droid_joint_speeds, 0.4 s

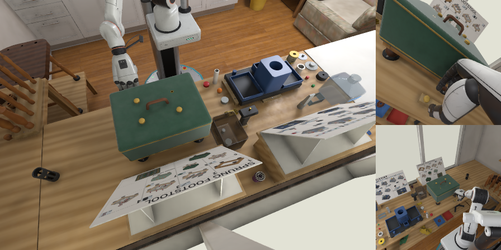R joints 48 15 128 75 35 -128, 497 -292 90, 11 -1 -99, 99 -3 11, 25, tips 21 34 176, 22 100 178, 9 62 106, -14 57 94, -30 55 85. Torso joints 515. Base. Camera 1123 -218 798, -44 13 -89, 33 94 -2

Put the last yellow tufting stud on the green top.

[0.03, 0.25, -0.03, 0.28, 0.08, -0.48, 0.82, 0.000, 0.000, 0.000, 0.000, 0.000, 0.000, 0.000, 0.000, 0.000, 0.000, 0.000, 0.000, 0.000, 0.000, 0.000, 0.000, 0.000, 0.000, 0.000]
